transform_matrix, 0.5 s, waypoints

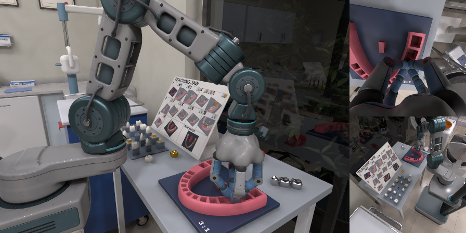R 478 -237 58, 0 0 -100, -60 -80 0, 7, tips 0 -13 156, 13 0 157, 0 13 157, -13 0 157. Base. Camera 143 -542 383, 46 83 -30, 87 -49 0
matrix: 0.800 -0.600 0.001 0.478 -0.600 -0.800 0.000 -0.237 0.001 -0.001 -1.000 0.058; gripper: 0.007; thumb: 0.000 -0.013 0.156; index: 0.013 0.000 0.157; middle: 0.000 0.013 0.157; ring: -0.013 0.000 0.157
base: 0.000 0.000 0.000

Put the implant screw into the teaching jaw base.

matrix: 0.645 -0.764 0.001 0.478 -0.764 -0.645 0.000 -0.237 0.001 -0.001 -1.000 0.057; gripper: 0.000; thumb: 0.000 -0.014 0.156; index: 0.014 0.000 0.157; middle: 0.000 0.014 0.157; ring: -0.014 0.000 0.157
